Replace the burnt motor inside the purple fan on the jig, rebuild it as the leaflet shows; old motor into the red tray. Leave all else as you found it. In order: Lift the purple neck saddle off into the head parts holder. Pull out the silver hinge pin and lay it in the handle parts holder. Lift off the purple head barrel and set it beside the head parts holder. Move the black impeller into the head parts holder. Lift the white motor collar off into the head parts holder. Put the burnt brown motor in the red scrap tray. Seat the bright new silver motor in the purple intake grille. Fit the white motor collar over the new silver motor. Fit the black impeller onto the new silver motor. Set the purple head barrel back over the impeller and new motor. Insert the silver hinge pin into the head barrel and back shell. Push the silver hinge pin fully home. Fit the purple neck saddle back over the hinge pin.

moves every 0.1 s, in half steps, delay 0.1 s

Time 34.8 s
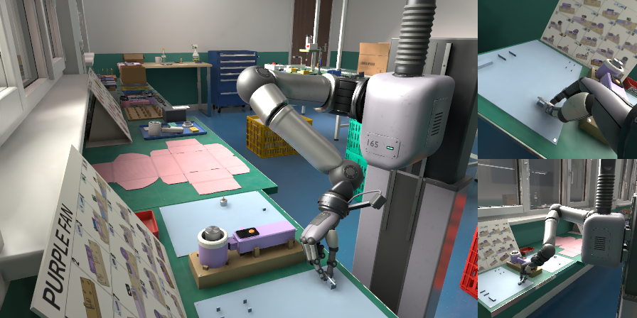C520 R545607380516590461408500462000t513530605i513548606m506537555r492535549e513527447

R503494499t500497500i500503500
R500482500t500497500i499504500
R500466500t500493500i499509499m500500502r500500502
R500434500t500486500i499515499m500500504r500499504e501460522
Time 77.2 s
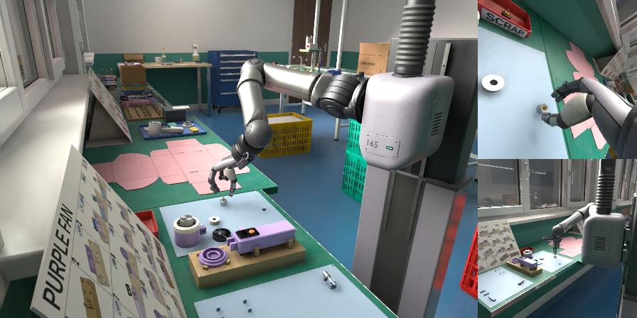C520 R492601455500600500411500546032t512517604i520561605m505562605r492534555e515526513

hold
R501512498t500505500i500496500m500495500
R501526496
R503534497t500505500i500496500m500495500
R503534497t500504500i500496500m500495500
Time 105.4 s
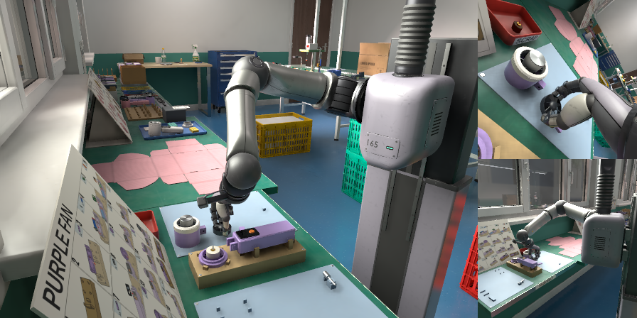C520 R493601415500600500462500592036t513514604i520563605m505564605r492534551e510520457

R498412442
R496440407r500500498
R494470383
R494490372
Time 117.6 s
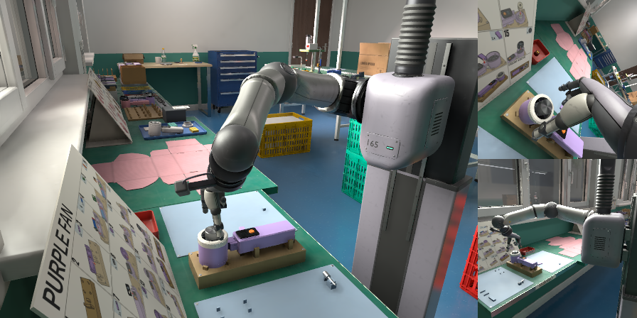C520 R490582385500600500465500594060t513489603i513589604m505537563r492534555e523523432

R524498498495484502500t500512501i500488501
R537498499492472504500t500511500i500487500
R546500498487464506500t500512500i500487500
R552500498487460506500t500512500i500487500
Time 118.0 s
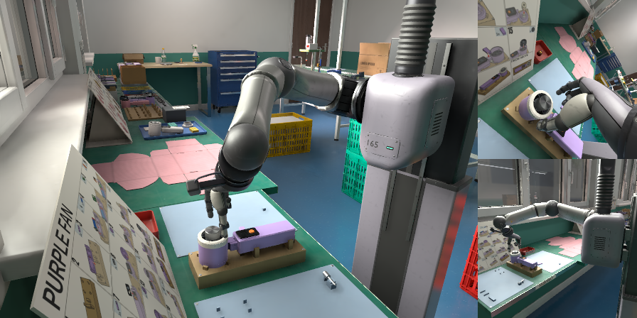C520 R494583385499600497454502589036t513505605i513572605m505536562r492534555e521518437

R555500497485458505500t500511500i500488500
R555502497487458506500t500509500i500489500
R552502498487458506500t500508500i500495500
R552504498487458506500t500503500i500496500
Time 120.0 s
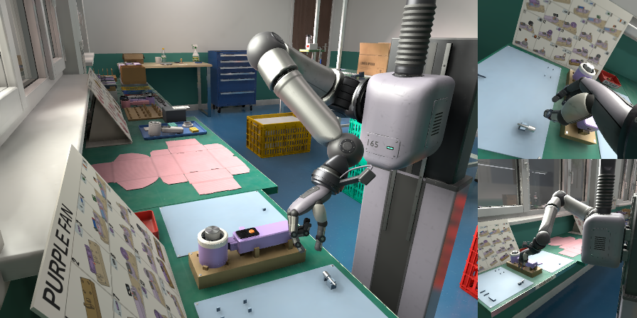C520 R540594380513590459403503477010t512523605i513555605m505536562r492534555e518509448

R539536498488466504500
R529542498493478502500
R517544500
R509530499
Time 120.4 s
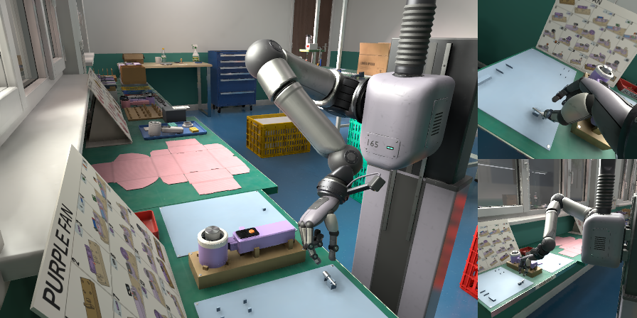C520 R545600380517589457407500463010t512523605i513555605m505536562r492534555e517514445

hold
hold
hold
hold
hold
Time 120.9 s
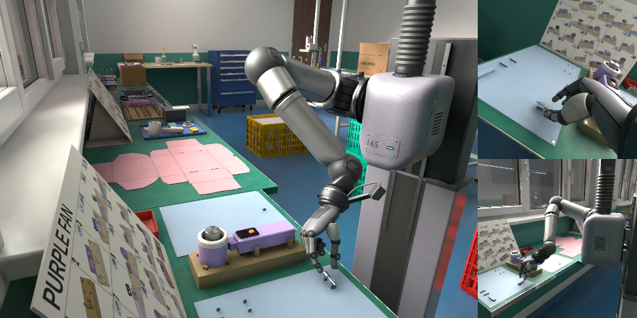C520 R545603380518589457407500462010t512523605i513555605m505536562r492534555e517516444

hold
R502506501499504502500
R502514501499508502500
R504520501500512500500e502528484
R504520501500512500500
R504514501
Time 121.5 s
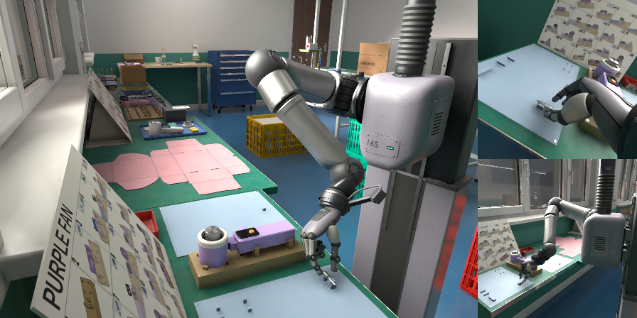C520 R546605380515588456406500467010t512523605i513555605m505536562r492534555e517519442

R502508501500504500500
hold
R500500500
hold
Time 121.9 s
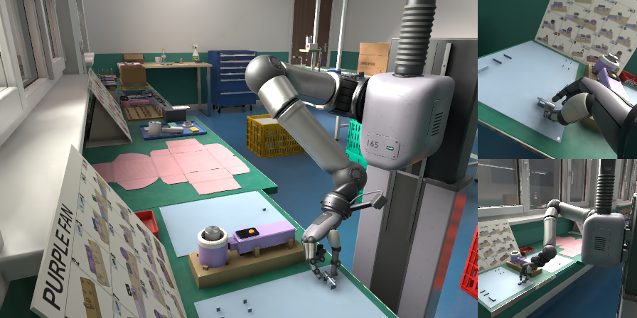C520 R546607380514588456405500469010t512523605i513555605m505536562r492534555e518520441

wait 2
Rt501507499i500498500
Ri500497500
Rt500507499i500497500
Rt500504500i500497500
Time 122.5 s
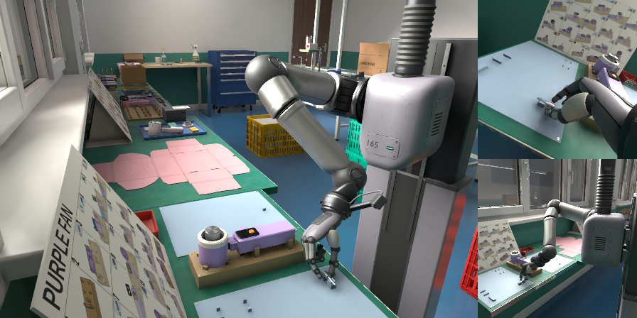C520 R546607380514588456405500469002t513529604i513553605m505536562r492534555e517520441

Rt500503500i500496500
Rt500503500
Rt500501500i500499500
Rt500505498i500496498m500500499r500500499
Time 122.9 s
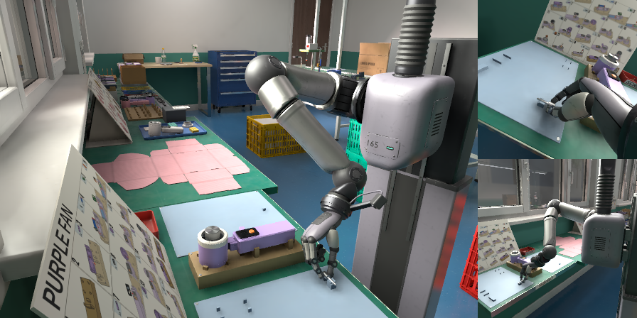C520 R546607380514588456405500469000t513531605i513551606m505536562r492534555e517520441

Rt501506498i501494498m500500497r500500497
Rt500507498i501493498
Rm500500497
Rm500500497r500500498
Rt501507498r500500498
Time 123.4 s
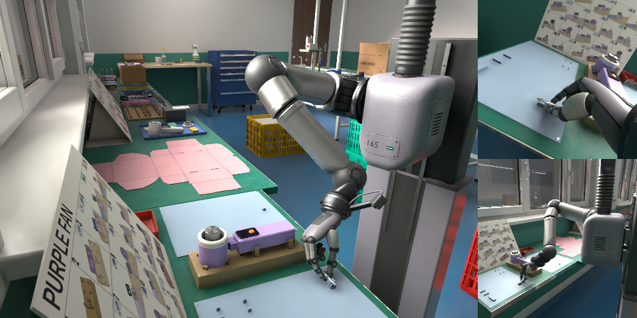C520 R546607380514588456405500469000t513532604i513550605m505537558r492534551e517520441

Rm500500497r500500498
hold
Rm500500498r500501498
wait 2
R501500498
Rm500501499r499501499
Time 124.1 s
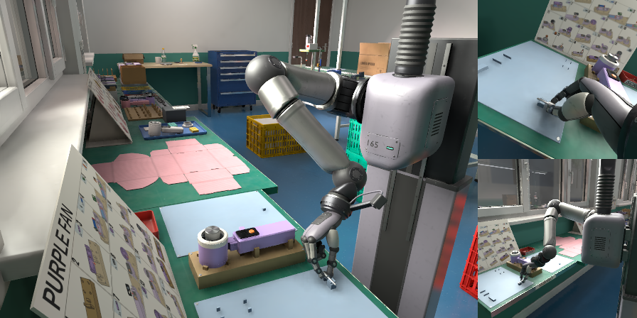C520 R546607380514588456405500469000t513532604i513550605m505537555r492535549e517520441

hold
hold
R500488500
R500470500
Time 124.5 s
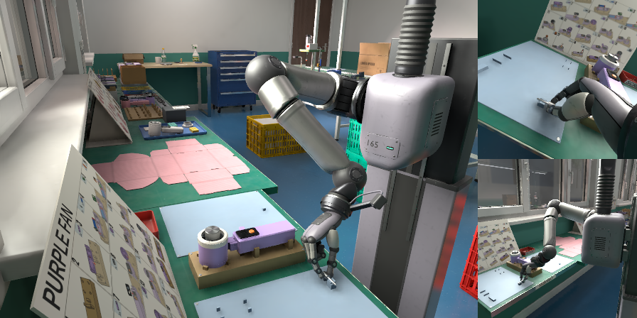C520 R546607380514588456405500469000t513532604i513550605m505538554r491536548e517520441

R500442500
R499420502
R479406509
R454410521
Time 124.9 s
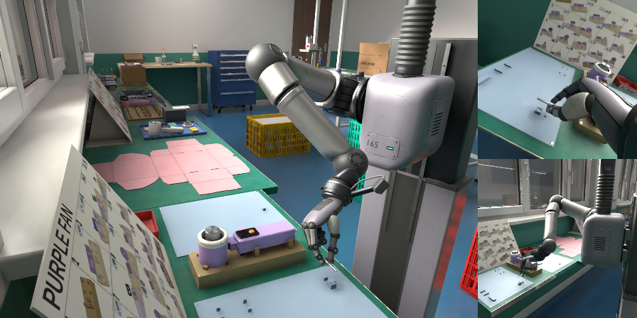C520 R544595380514588456405500469000t513532604i513550605m505538554r491536548e518511447

R425436534500498500500
R405464544500496500500e468484620
R393486548500494500500
R388496550500494500500
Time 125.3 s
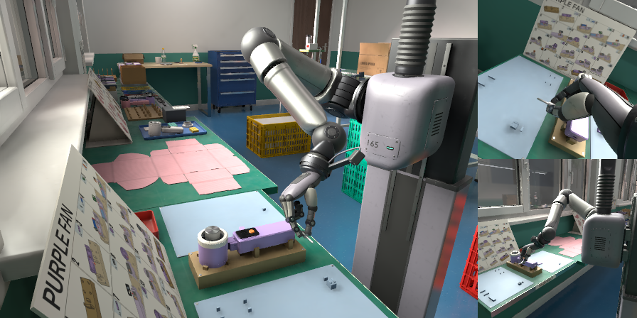C520 R530587387515588456405500467000t513532604i513550605m505538554r491536548e513506467

R387498552500494500500
R387500552
R388498550500496500500
R390502549499496502500
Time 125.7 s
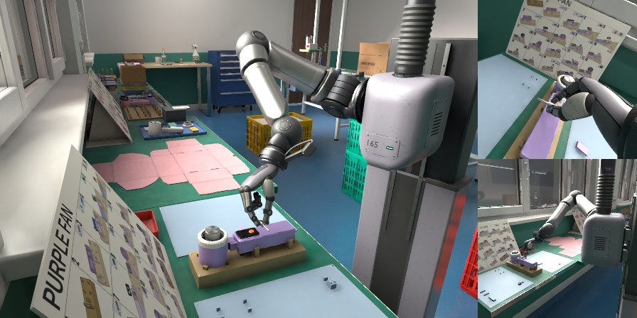C520 R507586397517588456407500464000t513532604i513550605m505538554r491536548e512507485

R399520542499496502500
R416542531499496502500
R448552515
R478550502
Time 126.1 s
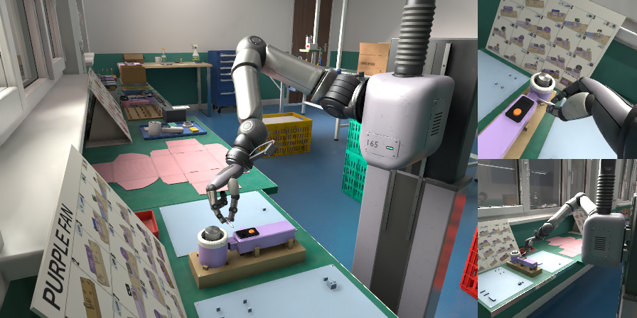C520 R494592402518588456407500462000t513532604i513550605m505538554r491536548e511512492

R497532497
hold
R503504499
hold
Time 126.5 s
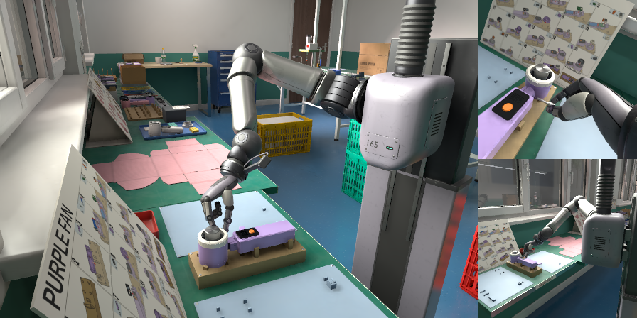C520 R494596401517588456407499462000t513532604i513550605m505538554r491536548e509515491

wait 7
R503498497
R505498493e498504499
R505498491
R505500491
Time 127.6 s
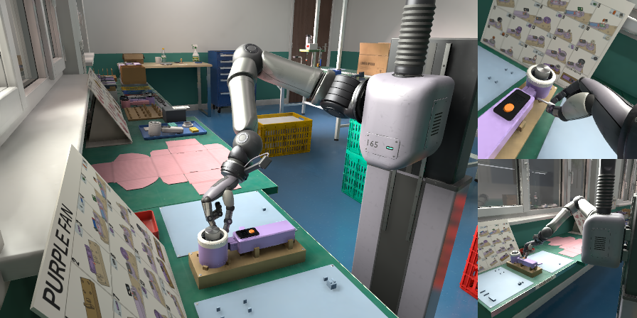C520 R494596401517588456407499462000t513532604i513550605m505538554r491536548e509516490

R505500491
R505498491
R505498491
R505498491
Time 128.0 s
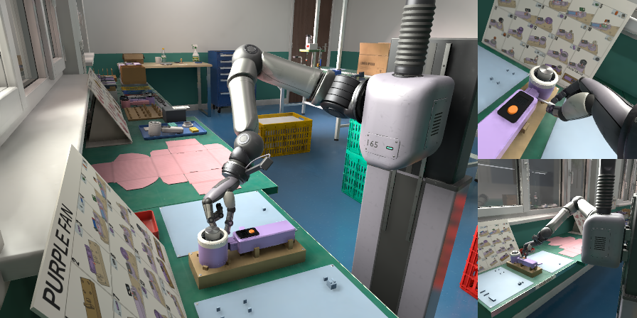C520 R495596399517588456407499462000t513532604i513550605m505538554r491536548e509516489

R506498489
R507498488
R507500488
R506500489
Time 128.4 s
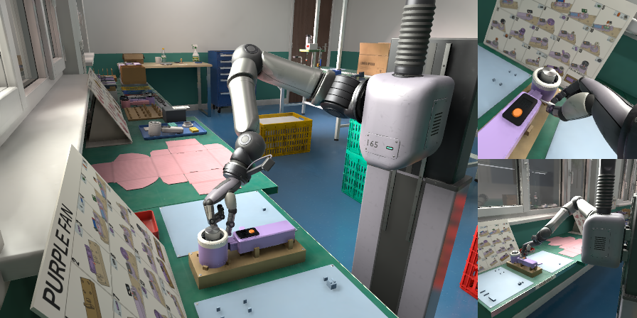C520 R496596397517588456407499462000t513532604i513550605m505538554r491536548e509515487

R505500491
R505498493
hold
hold
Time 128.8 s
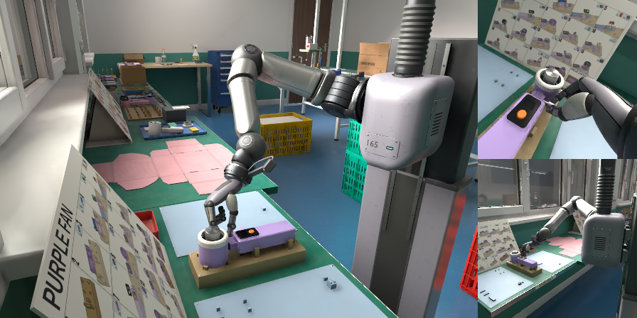C520 R496597396517588456407499462000t513532604i513550605m505538554r491536548e508515486

hold
Rt500505499i501495499
Rt500502500i500498500
Rt500499500i500501500
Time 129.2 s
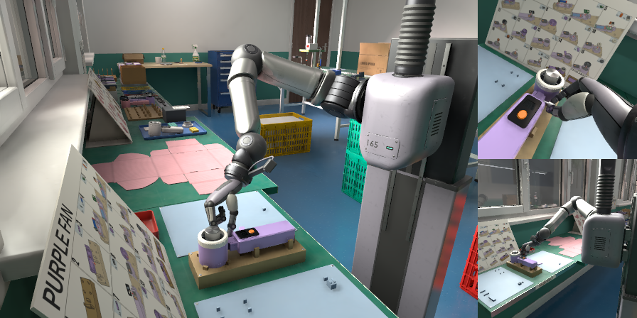C520 R496596396517588456407499462000t513532605i513551606m505538554r491536548e508515486

Rt500498500i500502500
Rt500497499i500503499
Rt500496500i499504500
Rt500495500i499502500m500500502r500499502
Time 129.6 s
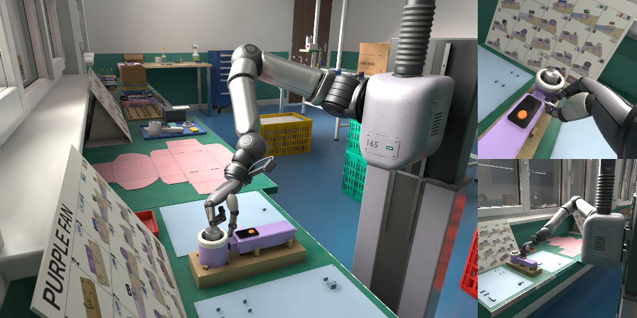C520 R496596396517588456407499462004t512529604i513553605m505538554r491536548e508515486

Rm500499503r500499504
R501498503r501498505
R497498509m500498504r501499505
R493498519t500499500
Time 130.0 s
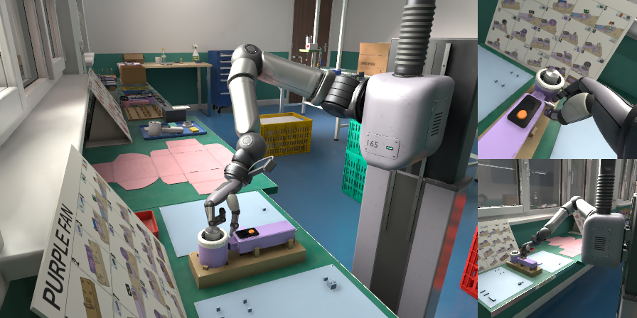C520 R496596397517588456407499462007t512525605i513555605m505536558r492534553e508515487

R495500524m500499503r500500502
R502502524m500500502
R513504518r500500501
R521502508m500501501
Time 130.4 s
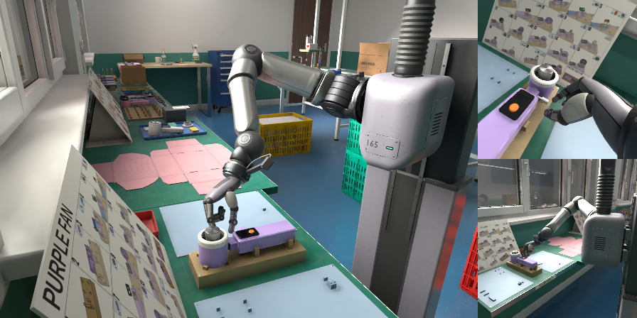C520 R496597401517588456407499462007t512525605i513555605m505535561r492534555e509516491

R521500495m500501501
R518498485m500501501
R513498481m500501501
R511498483
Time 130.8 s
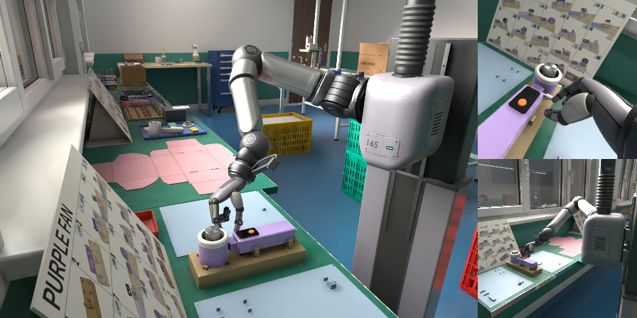C520 R499597399517588456407499462008t512525605i513554605m505536562r492534555e509516489

R507500486
R507498488
R505498491
R505498493
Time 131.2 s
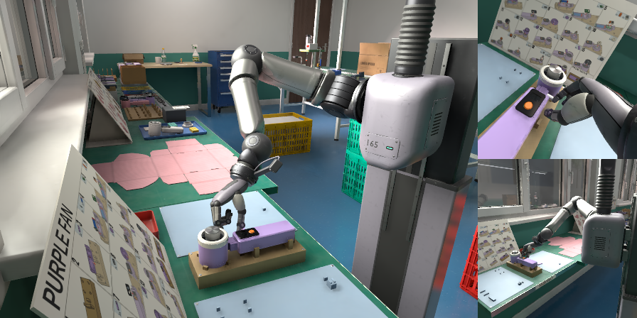C520 R499597398517588456407499462008t512525605i513554605m505537562r492534555e508516487

hold
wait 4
R500496511501500498500t500491500i500509500
R495496524503504499500t500486500i500518500
R496496528505516498500i501519499
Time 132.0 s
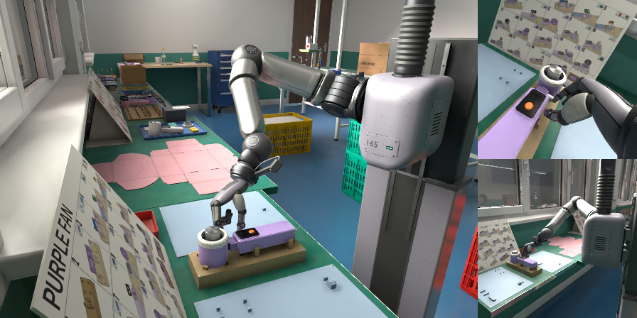C520 R499597398517588456407500463014t512520605i513559605m505537562r492534555e509515488

R500498528510528497500i500508500e504492501
R505496521513538494500i500499500e503488482
R510498519515542495500
R510498519515544495500
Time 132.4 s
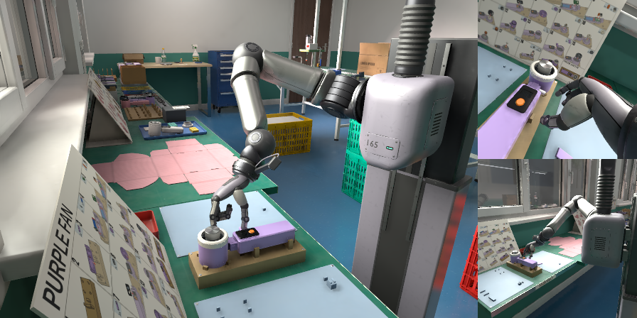C520 R499596403513590459402504479029t512511605i513570605m505537562r492534555e509513487

R512498519515544495500
R512498519515546493500
R510498519515546493500
R510498519517546494500
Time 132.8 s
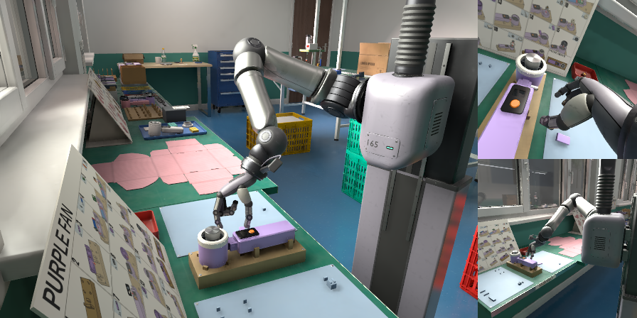C520 R501596407505593465401509510029t512511605i513569605m505537562r492534555e510510480

R510500519517544495500
R511500517515544495500
R511500517515544495500
R509500516515546493500
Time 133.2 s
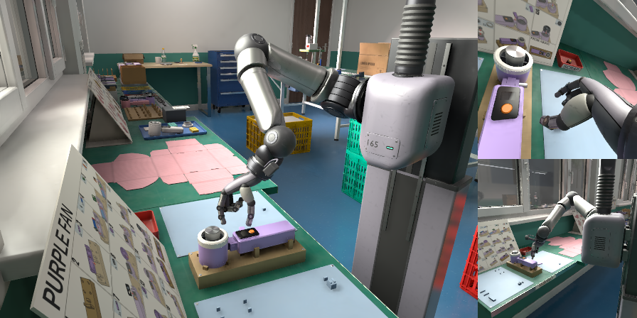C520 R502597411500596473407510537029t512511605i513569605m505537562r492534555e511508473

R509502516515546493500
R510504514515546493500
R510506514515544495500
R509508516515544495500
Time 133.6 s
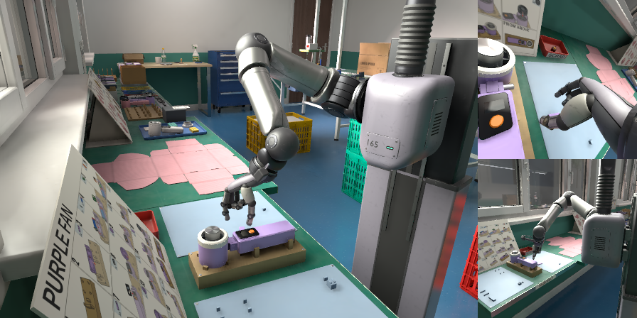C520 R503597413498598481420510559029t512511605i513569605m505537562r492534555e512509467

R511512517515544495500
R513516518515544493500
R511520517515544493500
R511522517515544493500
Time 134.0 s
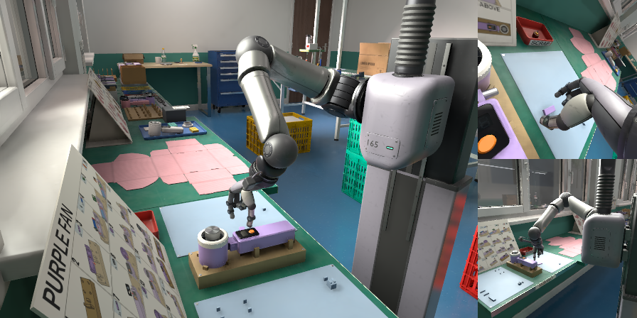C520 R504600417498599490438506578029t512511605i513569605m505537562r492534555e512512461

R510522514515544495500
R508520512512536496500
R507514509510526497500
R504508506505516498500
